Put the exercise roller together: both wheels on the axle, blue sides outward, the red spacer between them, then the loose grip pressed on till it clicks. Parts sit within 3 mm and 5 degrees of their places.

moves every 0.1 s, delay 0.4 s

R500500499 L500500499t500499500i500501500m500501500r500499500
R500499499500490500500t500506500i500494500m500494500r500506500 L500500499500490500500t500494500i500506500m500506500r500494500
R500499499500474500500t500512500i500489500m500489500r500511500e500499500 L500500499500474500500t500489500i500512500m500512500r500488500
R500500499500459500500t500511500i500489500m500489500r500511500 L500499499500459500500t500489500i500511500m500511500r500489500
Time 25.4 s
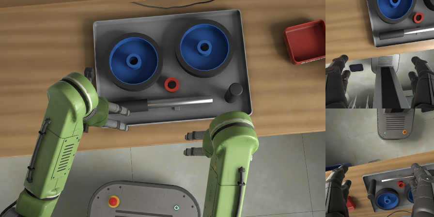C581 R528767271500600500400500509126t518426647i518574647m482574647r482426647e520731199 L454766288500600500600500492126t518574647i518426647m482426647r482574647e425730222

R500500500500450500500t500509499i500490499m500490499r500510499 L500499500500449500500t500491500i500511500m500511500r500489500
R499502508501455500500t500506500i500489500m500489500r500511500 L503504502501455500500t500494500i500511500m500511500r500489500
R498507521502470499500t500505500i500489500m500489500r500511500 L508512504502471500500t500495500i500511500m500511500r500489500
R498511531503480499500t500505500i500488500m500488500r500512500e502504513 L512518507503481500500t500495500i500511500m500511500r500489500e503518505
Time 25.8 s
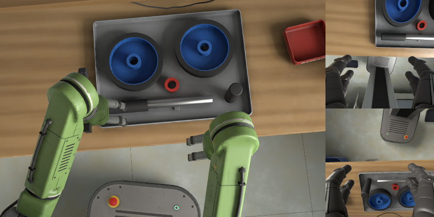C581 R529767270500600500403500475110t518437647i518563647m482563647r482437647e520731199 L454767288500600500597500525110t518563647i518437647m482437647r482563647e426732223

R498512536503483499500t500507500i500489500m500489500r500511500e501500510 L513521508503484500500t500493500i500511500m500511500r500489500e504518505
R497511538503484499500t500508500i500489500m500489500r500511500 L514521508504484500500t500492500i500511500m500511500r500489500e504517505
R497511538503484499500t500508500i500488500m500488500r500512500e501504519 L514520508504484500500t500491500i500504500m500504500r500496500e504516504
R498512537504483499500t500509500i500488500m500488500r500512500e501500512 L514521507504483500500t500491500i500505500m500505500r500495500e504514504
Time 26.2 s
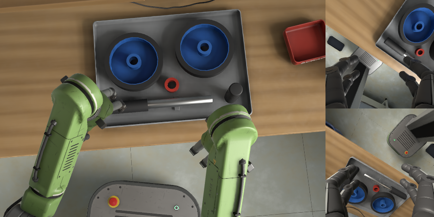C581 R528769278501600502427502431088t518445647i518550647m482550647r482450647e521730204 L457771290500600502573499568089t518555647i518450647m482450647r482550647e427737224

R498511536504483499500t500509500i500495500m500495500r500505500e500497509 L514520508504483499500t500491500e505514505
R498513536503483499500t500509500i500495500m500495500r500505500 L513521507504484499500t500498500i500509499m500509499r500491499
R498516536503483499500t500511500i500496500m500496500r500504500 L513520507504483500500t500485497i500527494m500527494r500473494
R498519534504484499500t500505499i500490498m500490498r500510498 L513520507504483500500t500496499i500505499m500505499r500495499
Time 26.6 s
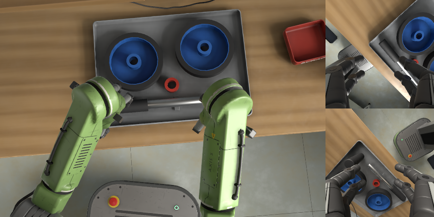C581 R527775294501600506447506416064t518455647i518536647m482536647r482464647e522729215 L463780294498600507555495583069t518544647i518459647m482459647r482541647e429743227

R498523531504484499500t500517495i500472491m500472491r500528491 L512520507504484500500t500501500i500491501m500491501r500509501
R498526529504483499500t500503500i500501500m500501500r500499500 L511521505504484499500
R498530527504483499500 L510520505504483499500
R498533523504484499500 L509519504503484500500
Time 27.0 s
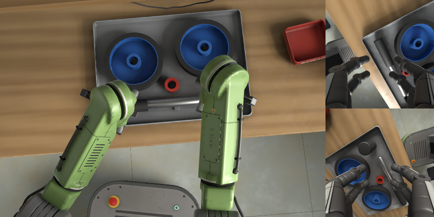C581 R527783311501599510472510404042t518468646i518526646m482526646r482474646e522730227 L470790298495599512530490595044t518534646i518474645m482474645r482526645e431749229

R498535520504485499500 L508518504503485500500
R499531516504488499500 L506515503503488500500
R500524511503491499500 L504511501502491499500
R500514506502495499500 L502506500502495499500
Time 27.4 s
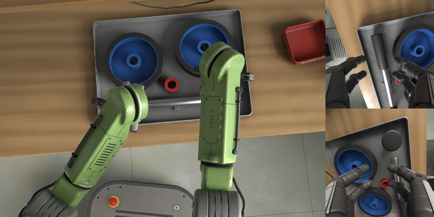C581 R526796323499599514497514401042t518471646i518529646m482529646r482471646e523734236 L474799301492599515507486599060t518538646i518462646m482462646r482538646e433753231

R499506501501498500500 L500502499501498500500
hold
R500499499
hold
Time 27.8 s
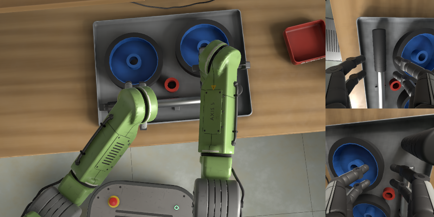C581 R526805327498599517508517402043t518470646i518530646m482530646r482470646e523737240 L476803302491598517496483598060t518538646i518462646m482462646r482538646e434755231

hold
hold
hold
hold
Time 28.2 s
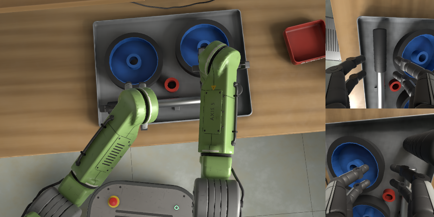C581 R526805327498599517509517402043t518470646i518530646m482530646r482470646e523738240 L476803302490598517496483598060t518538646i518462646m482462646r482538646e435755231

R499512500t500503500i500497500m500497500r500503500 L497512502500497500500t500497500i500503500m500503500r500497500
R499523501t500505500i500495500m500495500r500505500 L495525504500495499500t500495500i500505500m500505500r500495500
R499526500 L495526504t500495500
R500518501501500499500t500505500i500496500m500496500r500504500 L497517503t500495500i500505500m500505500r500495500
R499510499t500505500i500496500m500496500r500504500 L498510501t500495500i500505500m500505500r500495500
Rt500505500i500496500m500496500r500504500 L499505499t500495500i500505500m500505500r500495500
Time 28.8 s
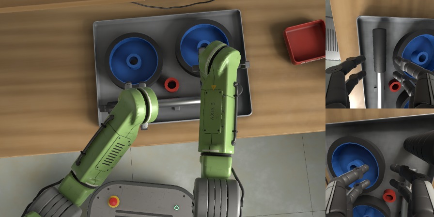C581 R526809327498599517509517402040t518472646i518528646m482528646r482472646e523739241 L475807302490598516493483598057t518537646i518464646m482464646r482536646e434756232

Rt500505500i500496500m500496500r500504500 L499501499t500495500i500505500m500505500r500495500
Rt500505500i500496500m500496500r500504500 L500500499t500495500i500505500m500505500r500495500
Rt500505500i500496500m500496500r500504500 Lt500495500i500505500m500505500r500495500
Rt500505500i500496500m500496500r500504500 Lt500495500i500505500m500505500r500495500
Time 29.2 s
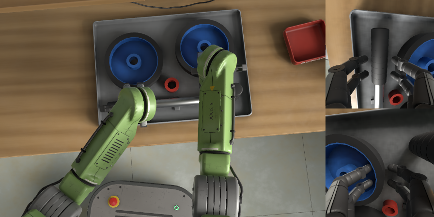C581 R526815328499599517509517402028t518479646i518523646m482523646r482477646e523741241 L474814304490598516491483598045t518530647i518469646m482469646r482531646e434757231

Rt500505500i500496500m500496500r500504500 Lt500500501i500505500m500505500r500495500
Rt500505500i500496500m500496500r500504500 Lt500493498i500510497m500510497r500491497
Rt500499500i500496500m500496500r500504500 Lt500478491i500530487m500530487r500470487
Ri500501500m500501500r500504500 Lt500465481i500545473m500545473r500454472
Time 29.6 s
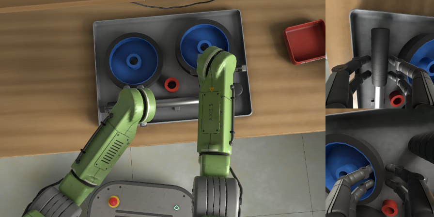C581 R526815328499598517509517402017t518485646i518518646m482518646r482482646e523741241 L474814304490598516491483598034t518524647i518475647m482475647r482525647e434757232

Ri500501500m500501500r500504500 Lt500462478i500549467m500549467r500450467
Rt500508497i500490496m500490496r500509496 Lt500464479i500549468r500452468
Rt500521490i500470485m500470485r500527485 Lt500465480r500453469
Rt500529483i500460474m500460474r500538474 Lm500550467
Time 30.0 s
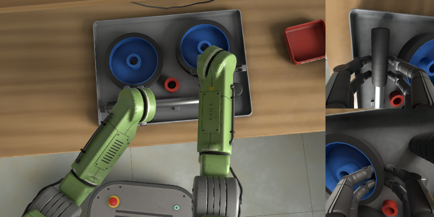C581 R526815328499598517509517402012t518487647i518515647m482515647r482486646e523741241 L474814304490598516491483598029t518522646i518477646m482477646r482523646e434757231

Ri500461475m500461475
Rr500538474
Rt501528483i500461475m500461475
R499497498t501529482i500461474m500461474r500539472 L499498499
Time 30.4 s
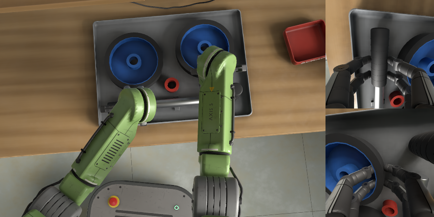C581 R526815328499599517509517402007t518489646i518512645m482512645r482489645e523741241 L474814304490598516492483598028t518521645i518477646m482477646r482521645e434757232

Ri500460473m500460473r500540472
Rt500530481i500459472m500459472r500541471
Rt500531480i500458471m500459471r500541469
Ri500458470m500458470r500542469
Rt501532479i500457469m500457469r500543468 Lt500481492i500529488m500529488r500473488
Rt501533478i500456468m500456468r500543466 Lt500499500i500501500m500501500r500499500
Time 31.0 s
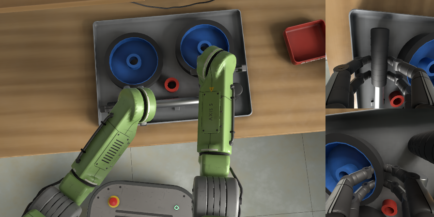C581 R526815328499599517509517402007t518489646i518512645m482512645r482489645e523741241 L474814304490598516492483598028t518521645i518477646m482477646r482521645e434757231

Ri500456467m500456467r500544466 Lt500501500i500499500m500499500r500501500
Rt501534477i500455466m500455466r500544465 Lt500501500i500499500m500499500r500501500
Lt500501500i500499500m500499500r500501500
Lt500502500i500499500r500502500
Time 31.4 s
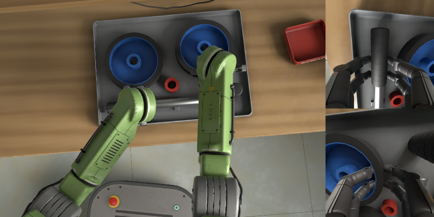C581 R526815328499599517509517402006t518490645i518512645m482512645r482489645e523741241 L474814304490598516492483598031t518523646i518475646m482475647r482523646e434757231

Lt500506500i500495500m500495500r500507500
Lt500506500r500506500
hold
Lt500502501
L500500499
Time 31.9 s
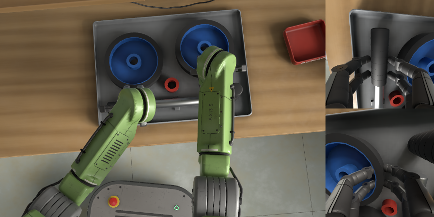C581 R526815328499599517509517402006t518490645i518512645m482512645r482489645e523741241 L474814304490598516491483598038t518526646i518473647m482473647r482526646e434757231

L499502499
L499502499
hold
hold
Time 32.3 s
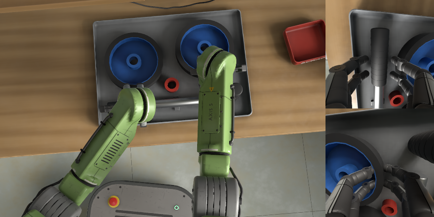C581 R526815328499599517509517402006t518490645i518512645m482512645r482489645e523741241 L474814304490598516491483598046t518531647i518469647m482469647r482531646e434757231

hold
Lt500497500i500503500m500503500r500498500
Lt500495500i500505500m500505500r500496500
Lt500494500i500505500m500505500r500496500
Lt500494500i500505500m500505500r500496500
Lt500494500i500505500m500505500r500496500
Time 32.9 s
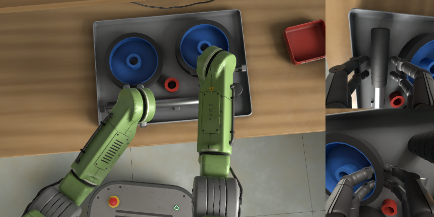C581 R526815328499599517509517402006t518490645i518512645m482512645r482489645e523741241 L474815304490598516491483598043t518529647i518470647m482470647r482530646e434757231

Lt500499500i500501500m500505500r500496501
Lm500500499r500496501
Lt500491497i500510497m500510497r500492498
Lt500476490i500531487m500531486r500471487
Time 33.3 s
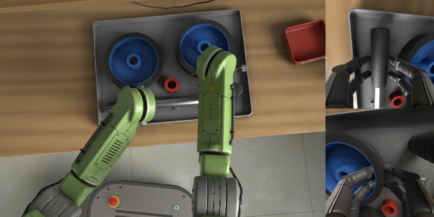C581 R526815328499599517509517402006t518490645i518512645m482512645r482489645e523741241 L474815304490598516492483598033t518524647i518475647m482475647r482525646e434757231

Lt500465482i500547473m500547473r500455473
Lt500462478i500551466m500551466r500451467
Li500551467r500452468
Lt500463479m500550467
hold
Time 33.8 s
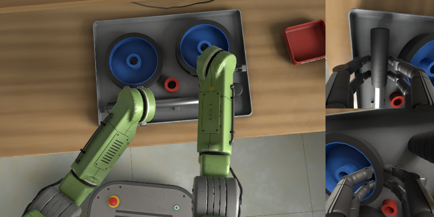C581 R526815328499599517509517402006t518490645i518512645m482512645r482489645e523741241 L474815304490598516492483598029t519521646i518476646m482477646r482522646e434757231

L500499499
R500496499 L500497499
R500486500501500500500 L499486499500499500500
R499474500502500499500 L497473498
R496467502507498496500 L487464495500498499500
R494466505512496492500 L475462491500497499500
R492471507515496490500 L464467488500495499500
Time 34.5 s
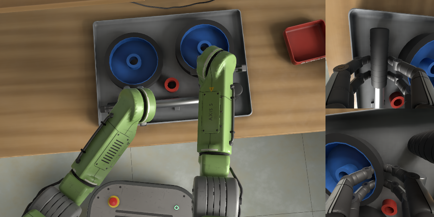C581 R526814328499599517509517402006t518490645i518512645m482512645r482489645e523740240 L474814304490598516491483598029t519521646i518476646m482477646r482522646e434757231

R492477508516496490500 L457474487500493499500
R491482507517495490500 L454478487499493499500
R491484507517495489500 L455478487499492499500
R490487506516495489500t501534476i499455466m499455466r499545464 L456477486499490499500
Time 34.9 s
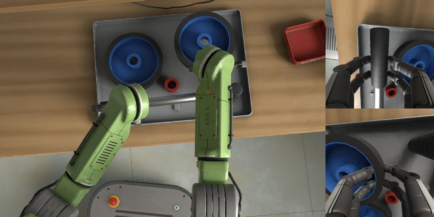C581 R525801330506596529514528405006t518490645i518512645m482512645r482489645e521740234 L467800302490598516488483598029t519521646i518476646m482477646r482522646e430755227

R488488505516495489500 L458477484499488499500
R486491502517495489500 L467479484499486498500
R484494501517495490500 L478481485499483497500
R483496501517495490500 L490485487499482497500
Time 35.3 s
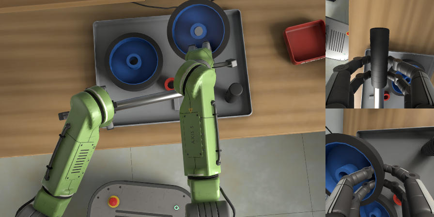C581 R521794334517585550526545415006t518490645i518512645m482512645r482489645e519743225 L448790296491599515477484596029t519521646i518476646m482477646r482522646e424752219

R483497501517495490500 L500489489499482498500e499489496
R482497500516495490500 L510493491499483498500e499489499
R482497500516495490500 L516494492499483497500e499491501
R482498500517495489500 L519495492499482496500e500492501
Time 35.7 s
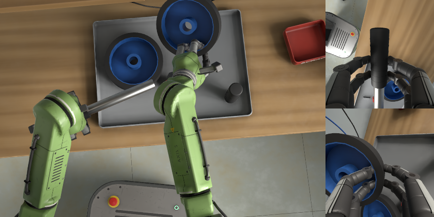C581 R514790336526564572542560432006t518490645i518513645m482512645r482490645e519747217 L436781290492599511453486587029t519521646i518476646m482477646r482522646e422749214

R482497500517495489500 L520495492499482496500e500491501
R482497500516495490500e500509499 L520496492499483497500e500494502
R483497500516495490500e497509502 L520496493499483497500e501495503
R483497501517495490500e499505501 L521495493500483496500e501496503
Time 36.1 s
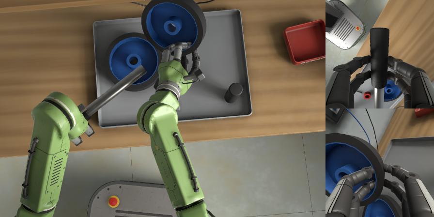C581 R507788338529541586556566450006t518490645i518513645m482513645r482490645e519752213 L442779287494599508432490572029t519521646i518476646m482477646r482522646e422745214

R482497501517495490500i499454466m499454466r499544465e498502503 L521496493500483496500e501497502
R482496501517496489500e496500505 L521495493500483496500e501497503
R483497501516496490500e495502507 L520496492499483496500e501497503
R485497501514496492500e495502507 L516496493499486497500e501497502
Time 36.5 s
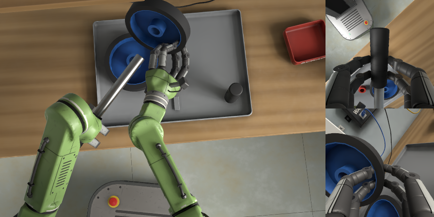C581 R500787338527520594568565467006t518490645i518513645m482513645r482490645e518755214 L449778284496600505417493555029t519521646i518476646m482477646r482522646e422742215

R488497501511497493500 L512496495500489498500
R493498500507498496500 L508497496500494498500e500497500
R497498500504499498500i499454465m499454465r499543466 L504498498500497499500e499496499
Le500498499
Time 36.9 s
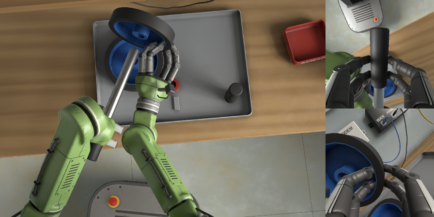C581 R493786339521494598579560486006t518490645i518513645m482513645r482490645e515757219 L458777281499600504406498533029t519521646i518476646m482477646r482522646e423741216

hold
hold
R500499499500500501500
hold
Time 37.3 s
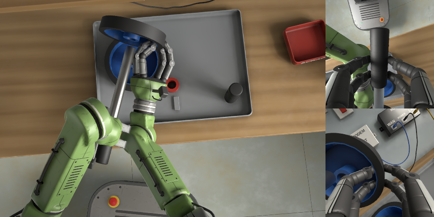C581 R490785340518484597583556494006t518490645i518513645m482513645r482490645e514757221 L461776280500600503403500525029t519521646i518476646m482477646r482522646e423740217

Lt500464480r500452467
R501499499 L501499499
R501500498
hold
Ri499454464m499454464r499543466
hold
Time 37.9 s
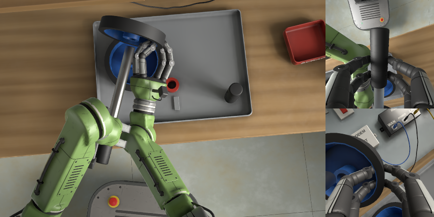C581 R490785340518484597583556493006t518490645i518513645m482513645r482490645e514758221 L461776280500600503403500525029t519521646i518476646m482477646r482522646e423740217

hold
R502494497
R503489494501499500500
R503488492i499454464m499454464r499543466
R502491492502499500500i499454464m499454464r499543467
R500495492
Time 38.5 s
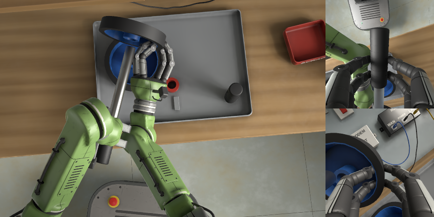C581 R490784339518484597583556493006t518490645i518513645m482513645r482490645e514758220 L461776280500600503403500526029t519521646i518476646m482477646r482522646e423740217

R499499491
R498500491i499454464m499454464r499543467 L500500499
R498500492i499454464m499454464r499543467
R498499492i499454464m499454464r499543467
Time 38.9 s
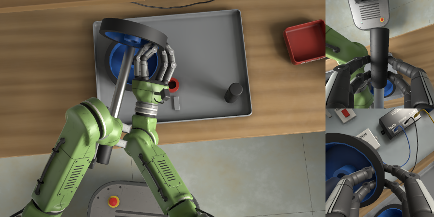C581 R491781337517483597583556495006t518490645i518513645m482513645r482490645e516757217 L461776280500600503403500526029t519521646i518476646m482477646r482522646e423740217

R499499493i499454464m499454464r499543467
R500500495i499454464m499454464r499543467
Ri499454464m499453464r499543467
Ri499454464m499453464r499543467
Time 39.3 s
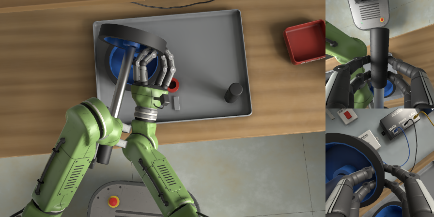C581 R490781333517483597583556495006t518490645i518513645m482513645r482490645e517758215 L461777280500600503403500525029t519521646i518476646m482477646r482522646e423740217

Ri499454464m499453464r499543467
Ri499454464m499453464r499543467 L501498501
Ri499454464m499453464r499543467 L503497512e506497510
Ri499454464m499453464r499543467e500500501 L506495525e512493520
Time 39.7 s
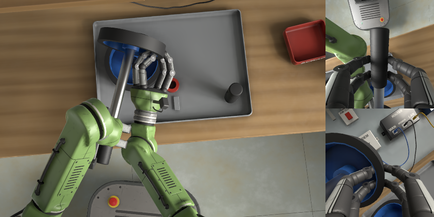C581 R490782332517483597583556496006t518490645i518513645m482513645r482490645e518758214 L461777280500600503403500525029t519521646i518476646m482477646r482522646e423740217

Ri499454464m499453464r499543467 L510494538e517493533
Ri499454464m499453464r499543467 L511493545e519494540
Ri499454464m499453464r499543467 L510493541e516495536
Ri499454464m499453464r499543467 L508494530e512495527
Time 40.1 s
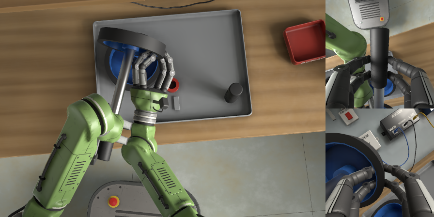C581 R490782332517483597583556496006t518490645i518513645m482513645r482490645e517757214 L462776285500600503403500526029t519521646i518476646m482477646r482522646e426739221

Ri499454464m499453464r499543467 L504496515502500499500e506497513
Ri499454463m499453463r499543467
Ri499454463m499453463r499543467
Ri499454463m499453463r499543467
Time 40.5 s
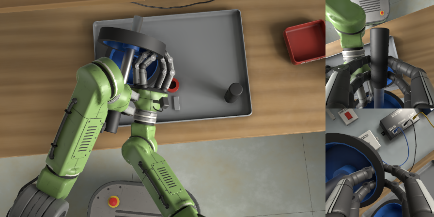C581 R490782333517483597583556495006t518490645i518513645m482513645r482490645e518758214 L467774302500600502403500525029t519521646i518476646m482477646r482522646e433736236

Ri499454464m499453464r498543468
R500499500i499454464m499453464r498543468e501503500 Lt499464481m501550468r501452466
Ri499454463m499453463r498543467
Rt501533477i499453463m499453463r498543467
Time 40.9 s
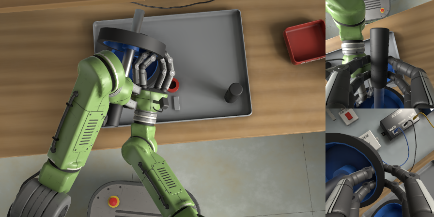C581 R490782332517483597583556496006t518490645i518513645m482513645r482490645e518758214 L467774303501600503403500525029t519521646i518476646m482477646r482522646e433736236

Ri499453463m499453463r498543467
Ri499453463m499453463r498543467
Ri498453463m498453463r498543467
Rt501532479i498455466m499455466r498541470
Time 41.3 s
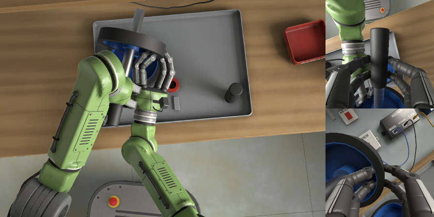C581 R490782332517483597583556496006t518490645i518513645m482513645r482490645e518759214 L467774304501600503403500525029t518521646i518476646m482477646r482521646e433736236

R500500499500500500500t501516492i499475488m499475488r499522489
R500500498t500499500i500499500m500499500r500501500
R499499497i500501500m500501500r500499500
Rt500499500r500499500
Rt500499499i500501499m500500499r500499499
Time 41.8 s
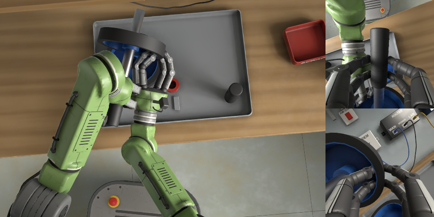C581 R490782332517483597583556496007t518490645i518513646m482513646r482490645e518759214 L467774304501600503403500525029t518521646i518476646m482477646r482521646e433736236

R500499499t500497499i500502499m500501499r500497499
Rt500489501i500509500m500508500r500488501
Rt500484501i500515500m500516500r500483501
R499500493t500483501i500515500m500521499r500482501
R497501484i500510500m500512500
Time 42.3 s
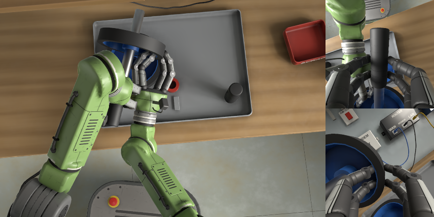C581 R490782332517483597583556495013t518487645i518516646m482517646r482488645e518758213 L467774303501600503403500525029t518521646i518476646m482477646r482521646e433736236

R503506478499496499500m500504500
R515512478497491499500m500498501
R522508481496486498500 L499498499501501500500
R522494487495483498500 L496498500501503500500
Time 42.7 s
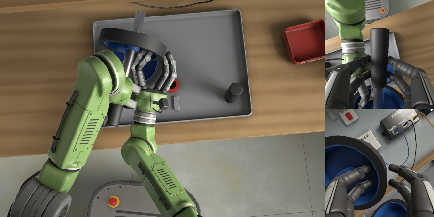C581 R489782330517483597583556495045t518469646i518531646m482534646r482470646e519759212 L467774304501600503403500525029t518521646i518476646m482477646r482521646e433736237

R518486492494484497500 L493498501501505500500
R511485495494486496500 L490498502501506500500
R507488496494489495500 L488498502501507500500
R506495497493493494500 L487499502502507500500
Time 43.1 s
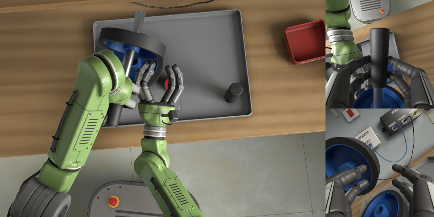C581 R495785322502487599584554505051t518466646i518534646m482534647r482467646e527757197 L466774303501600502404500526029t518521646i518476646m482477646r482521646e433736237

R504501498492497493500 L488498502502507499500
R503502499493499492500 L488497502501507499500
R501501498493499492500 L487497502501508500500
R499503498491498490500 L483499503501511500500
